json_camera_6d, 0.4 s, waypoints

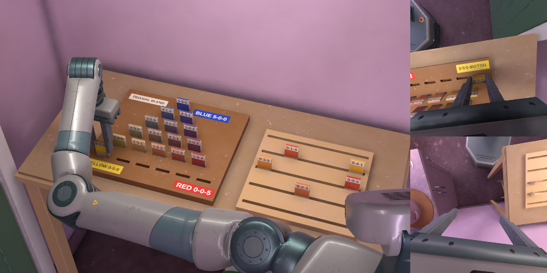R 680 8 1447, 4 69 72, -81 -41 43, 128. L -279 23 1705, 3 69 72, -94 -22 25, 37. Base. Camera 1316, -3 -69 -72
{"right": {"position": [0.680, 0.008, 1.447], "rotation": [-0.589, 0.597, -0.544, -0.807, -0.406, 0.429], "gripper": 0.128}, "left": {"position": [-0.279, 0.023, 1.705], "rotation": [-0.335, 0.689, -0.642, -0.942, -0.221, 0.254], "gripper": 0.037}, "base": [0.000, 0.000, 0.000]}

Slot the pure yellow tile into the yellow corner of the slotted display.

{"right": {"position": [0.680, 0.008, 1.447], "rotation": [-0.589, 0.597, -0.544, -0.807, -0.407, 0.428], "gripper": 0.128}, "left": {"position": [-0.279, 0.031, 1.713], "rotation": [-0.335, 0.690, -0.642, -0.942, -0.221, 0.254], "gripper": 0.028}, "base": [0.000, 0.000, 0.000]}
